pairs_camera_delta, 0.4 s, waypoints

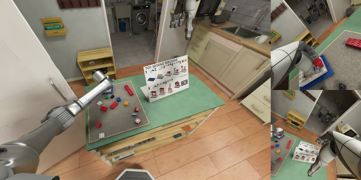R 168 -231 406, 0 67 74, -11 -74 67, 104, tips 9 -10 133, 25 112 135, 6 113 135, -11 113 131. L -239 -33 947, 1 66 75, 11 75 -65, 29, tips 15 -27 134, 25 -71 135, 7 -71 135, -12 -47 60. Base. Camera 736, 0 -67 -74

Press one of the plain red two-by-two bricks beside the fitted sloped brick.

R: position x=+0 y=+0 z=-2 rotation rx=+0.1 ry=+0.0 rz=+0.0 middle middle_x=+0 middle_y=+0 middle_z=+0 | L: position x=+1 y=-2 z=-6 rotation rx=+0.0 ry=+0.4 rz=+0.4 grip=+7 thumb thumb_x=-1 thumb_y=+4 thumb_z=+0 index index_x=+0 index_y=-6 index_z=+0 middle middle_x=+0 middle_y=-6 middle_z=+0 ring ring_x=+0 ring_y=+1 ring_z=+2 | base forward=+0 left=+0 turn_left=+0.0
